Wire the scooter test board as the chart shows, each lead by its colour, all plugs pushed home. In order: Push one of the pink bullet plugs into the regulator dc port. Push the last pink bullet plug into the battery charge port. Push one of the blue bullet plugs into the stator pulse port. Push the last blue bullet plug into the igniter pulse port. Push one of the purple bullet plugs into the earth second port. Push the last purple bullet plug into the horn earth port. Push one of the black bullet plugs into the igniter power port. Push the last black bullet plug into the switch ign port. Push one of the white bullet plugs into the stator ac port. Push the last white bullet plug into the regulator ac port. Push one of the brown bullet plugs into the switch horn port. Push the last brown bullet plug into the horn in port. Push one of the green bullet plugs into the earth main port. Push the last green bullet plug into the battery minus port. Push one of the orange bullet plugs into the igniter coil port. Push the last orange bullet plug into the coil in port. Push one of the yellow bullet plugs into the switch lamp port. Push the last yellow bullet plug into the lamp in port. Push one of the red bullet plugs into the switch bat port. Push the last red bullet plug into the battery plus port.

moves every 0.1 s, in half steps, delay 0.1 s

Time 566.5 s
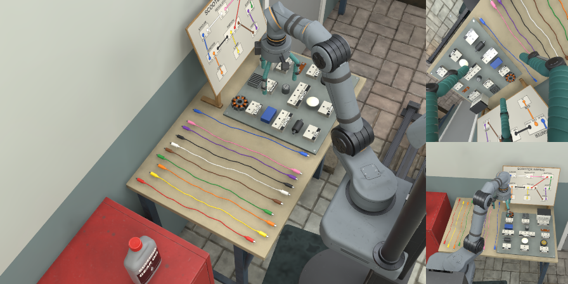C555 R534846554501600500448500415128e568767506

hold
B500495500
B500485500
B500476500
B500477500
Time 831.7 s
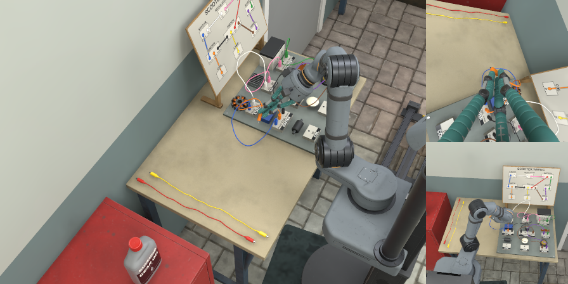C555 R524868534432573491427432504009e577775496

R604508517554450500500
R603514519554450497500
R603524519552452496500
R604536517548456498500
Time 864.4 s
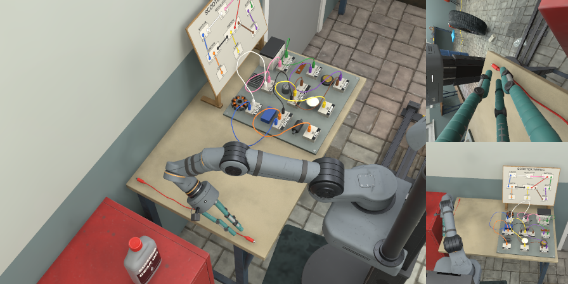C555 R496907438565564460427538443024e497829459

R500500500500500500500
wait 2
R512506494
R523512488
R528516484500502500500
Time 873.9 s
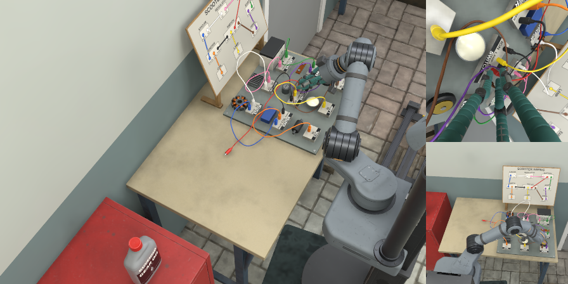C555 R568901593437575520440469426019e601805538

R519418482496502502505
R497398475483510502500
R472392467468518505500
R447410455457526506500
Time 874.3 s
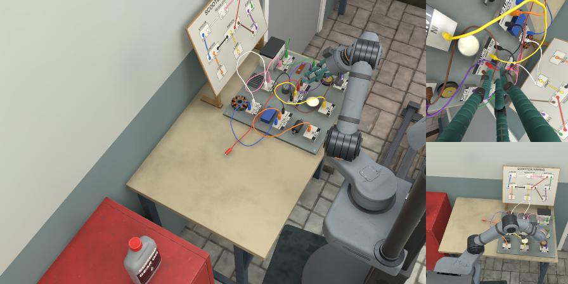C555 R571885590437576519437465431024e601795530

R431438445447530506500
R419462438442534505500
R418476436440536501500
R415486434440536498500
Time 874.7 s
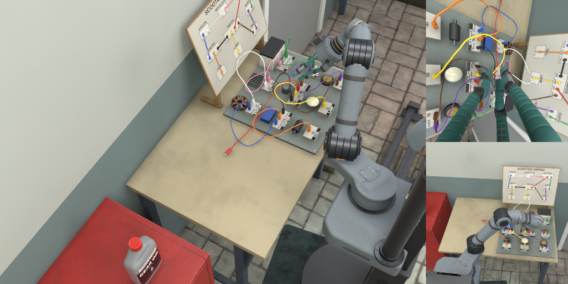C555 R558870579438578505426443464024e592786523

R416492435441536496500
R418496436441538494500
R418496436441538491500
R416498438442538486500
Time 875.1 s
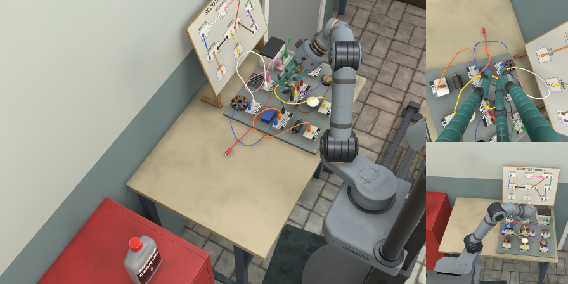C555 R539867564439579488421441514024e582785520

R416500438444536483500
R418506439444536480500
R420516440445538479500
R425532447446536477500
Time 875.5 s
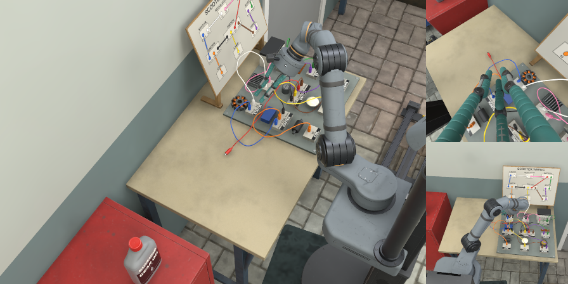C555 R521868551443577471425467557024e570787519

R431548452447536473500
R443570462449534471500
R454588471453532472500
R465604480463528476500
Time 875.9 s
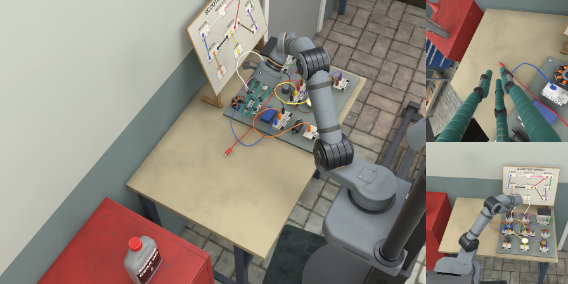C555 R506878540449573454441509580024e559797524

R473610483474522479500
R480594487484512487500
R484570487495506496500
R490544490
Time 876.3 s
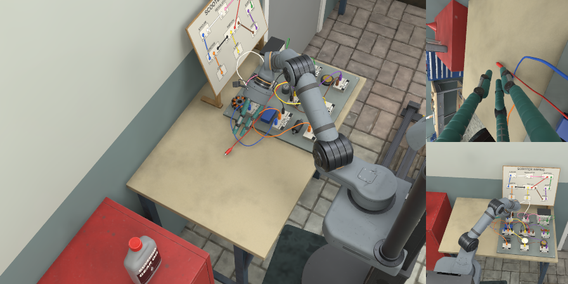C555 R500898536453569446457535583024e551813532

R493526492
R497512497
hold
hold
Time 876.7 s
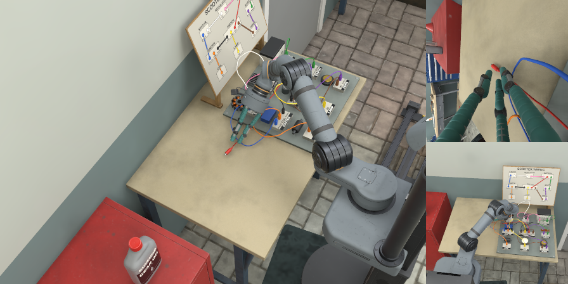C555 R497907534452569446458536583024e549817533

hold
R493502489504502495500
R484506479509504492500
R480510474510506490500
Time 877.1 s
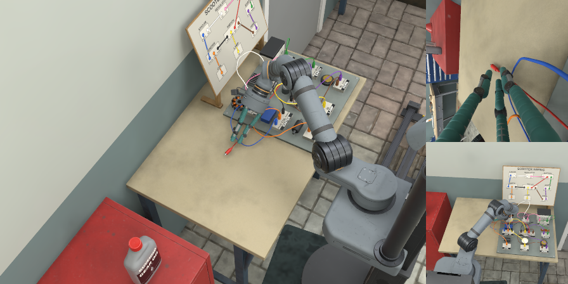C555 R497907533452570447459536584024e548816531

R483516476509506492500
R488516486505502494500
R493514492
R497510497500500500500
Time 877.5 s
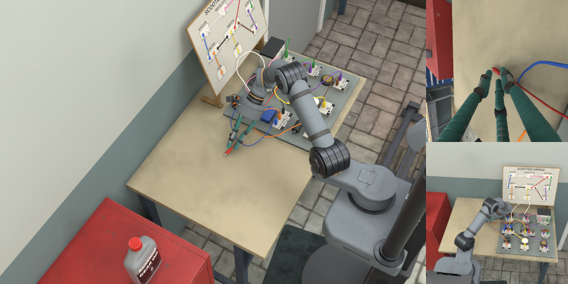C555 R494910528455576453464533587024e544813525

R498508499500500500497
R500506500
R500506500
hold
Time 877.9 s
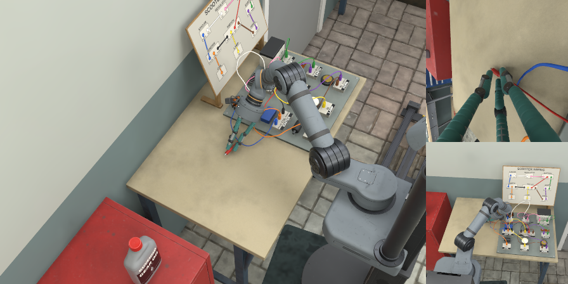C555 R493912528455576453464533587021e543814525

hold
R500500500502500501488
hold
hold
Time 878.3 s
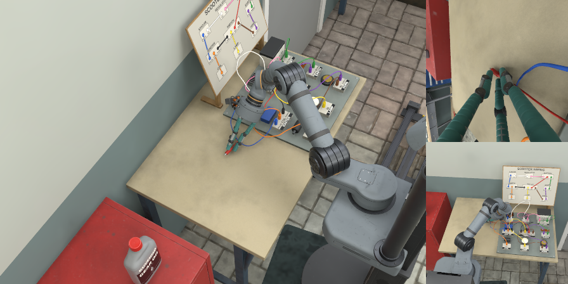C555 R493913528455576453464532588017e543814525

hold
hold
R500500500500500500497
hold
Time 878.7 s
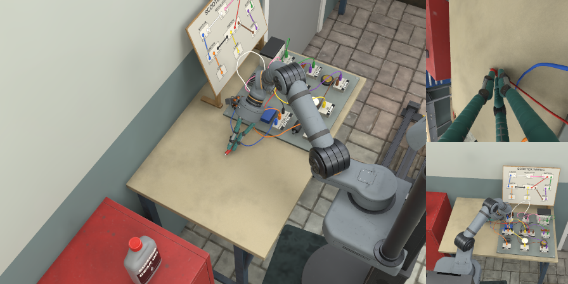C555 R493913528455576454464532588010e543814525

hold
R500486500
R502468501
R505442509502498501500
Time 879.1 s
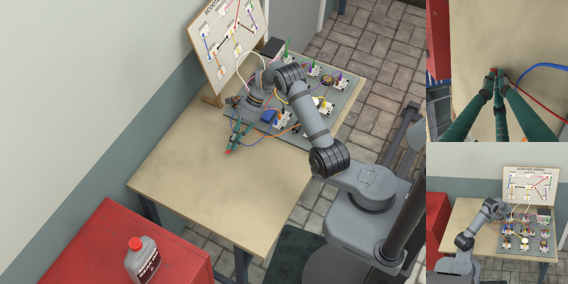C555 R493912528455576454464532588009e543813525

R511418519505496504500
R521400532511492509500
R527390543520486513500
R533394552529478518500
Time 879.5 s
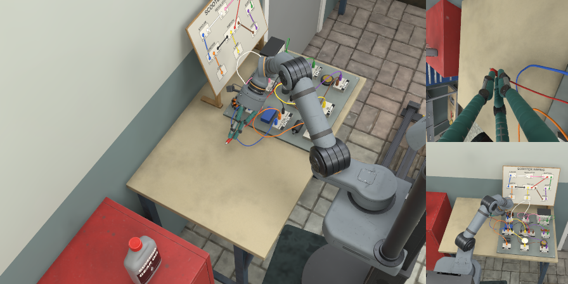C555 R495895532454577456461526588009e548802521

R535406559536472522500
R542422569542470521500
R547438579545468521500
R552456588548466520500
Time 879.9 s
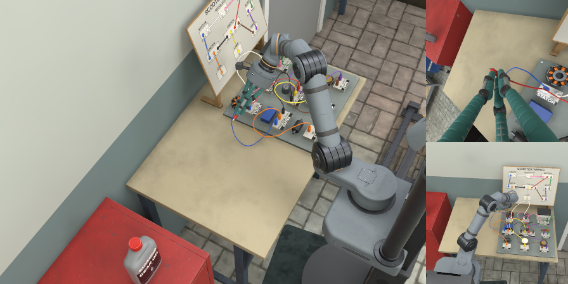C555 R503874545449580469443496582009e558791517

R554472595547468518500
R556486599547468515500
R556496599550468512500
R555502601551468510500e533518529
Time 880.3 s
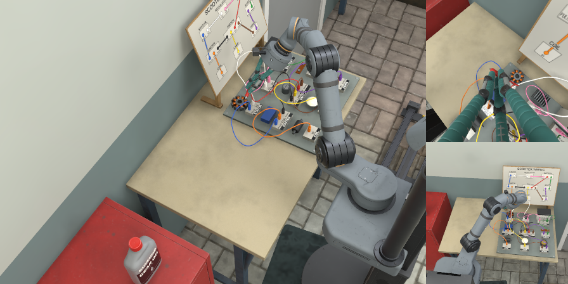C555 R515867565444582485428461557009e568789521

R555504601551470507500
R555504601550470505500
R557504602552470503500
R557504602553470501500
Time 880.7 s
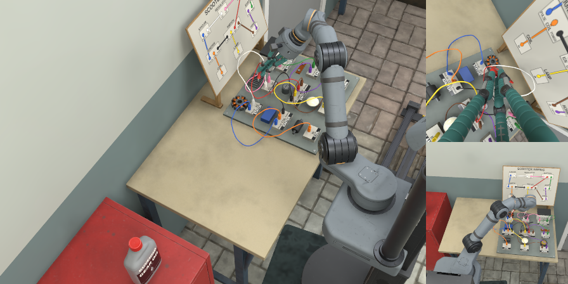C555 R527867587442581502421442520009e575794529

R555504601554470500500
R554508602554470497500
R555516604552472493500
R555530604548476492500
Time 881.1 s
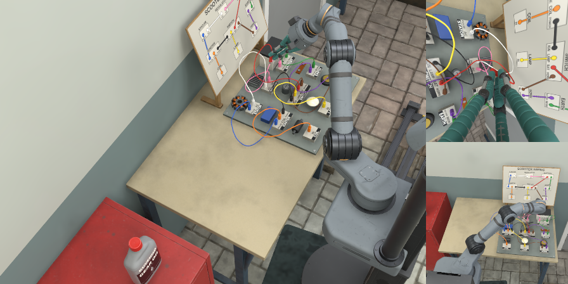C555 R540869609439577518421444477009e584800538

R552544598543480494500
R543568584535486495500
R533588565525490494500
R516584538
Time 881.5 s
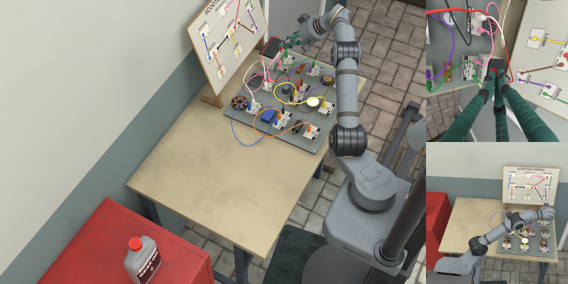C555 R551879630440573532424460449009e592814549

R506566518506500499500
R501544506
R500528500
R498514499
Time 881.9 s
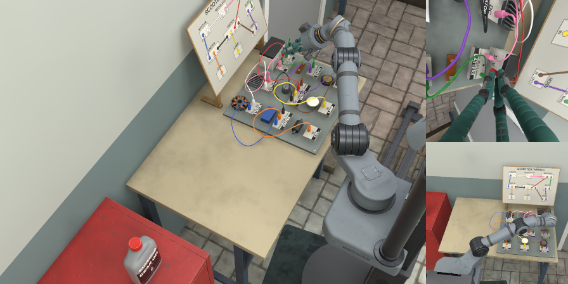C555 R554893635440572534425464444009e594825553

hold
hold
hold
R504508498
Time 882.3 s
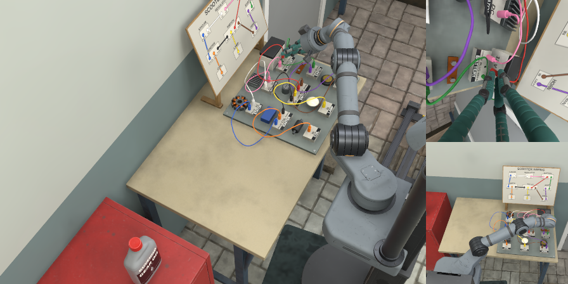C555 R554895635440572535425464445009e594826553

R508514496503500500500
R507516498
R503516497
R501514498
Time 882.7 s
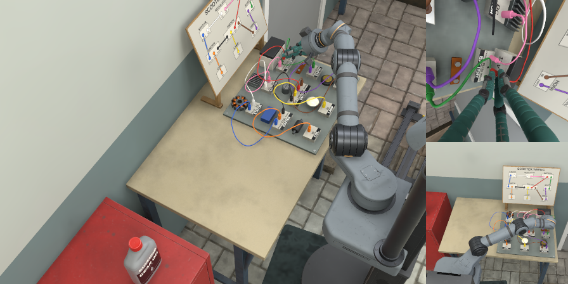C555 R555897635440572535425465444009e594826553

R500510500
R496502502
R490500502
R487500503
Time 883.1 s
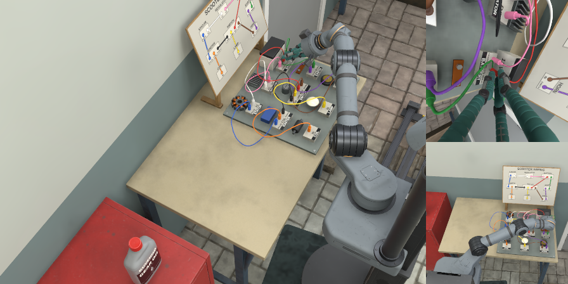C555 R555900634440572535425465444009e594827553

R489500504
R499496502
R510490500
R512486502
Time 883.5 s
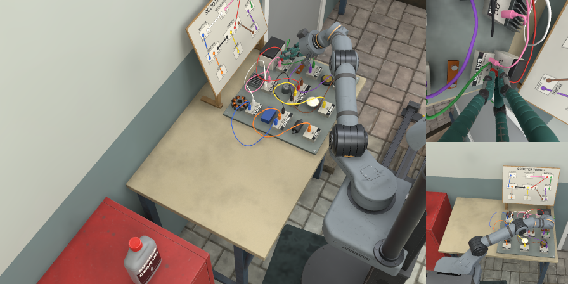C555 R553899635440572535425465444009e593828553

R507486503
R503490503
hold
hold
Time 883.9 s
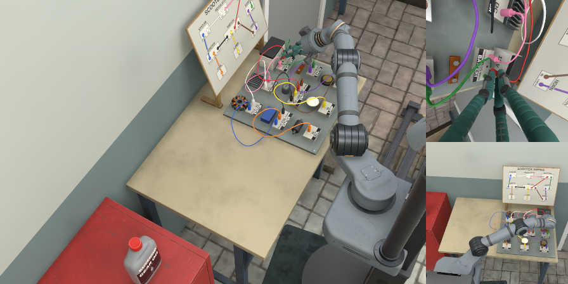C555 R555897635440572535425465444009e594826553

hold
R494504495
R486506489
R483508489499500502500
R489512491
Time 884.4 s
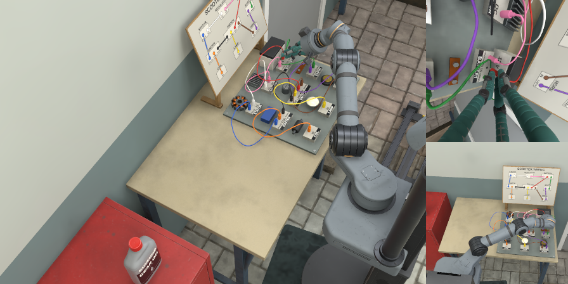C555 R553897634440572535425465444009e593826552

R498514496
R498510499
R504506501
R509504505
